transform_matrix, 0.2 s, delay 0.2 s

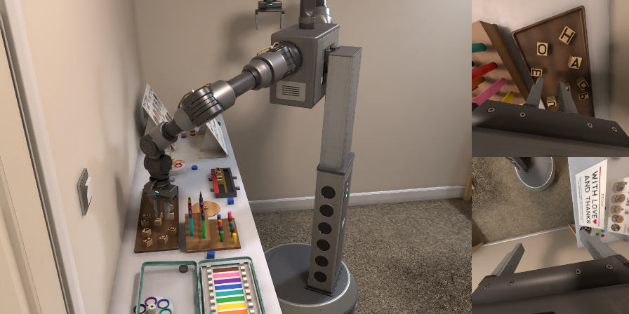R 343 -352 1389, 0 0 -100, 84 54 0, 110. L 363 620 860, 0 0 -100, 100 4 0, 29. Base. Camera -449 1698 1706, 39 -82 -42, -90 -43 -1
right matrix: -0.535 0.845 0.000 0.343 0.845 0.535 -0.004 -0.352 -0.003 -0.002 -1.000 1.389; gripper: 0.110
left matrix: -0.043 0.999 0.001 0.363 0.999 0.043 -0.002 0.620 -0.002 0.001 -1.000 0.860; gripper: 0.029
base: 0.000 0.000 0.000

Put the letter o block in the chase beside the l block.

right matrix: -0.535 0.845 0.000 0.343 0.845 0.535 -0.004 -0.352 -0.004 -0.002 -1.000 1.389
left matrix: -0.174 0.985 0.001 0.332 0.985 0.174 -0.003 0.672 -0.003 0.000 -1.000 0.831
